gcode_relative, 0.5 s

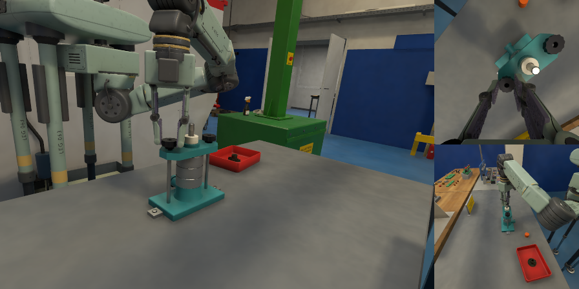R 612 -204 162, 0 0 -100, 84 54 0, 29. Base. Camera 899 -558 273, -44 86 -27, 88 47 7

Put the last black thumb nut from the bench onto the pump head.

G91 G1 X-0.3 Y-0.2 Z-0.1 A-0.1 B0.2 C-2.6 S39.6
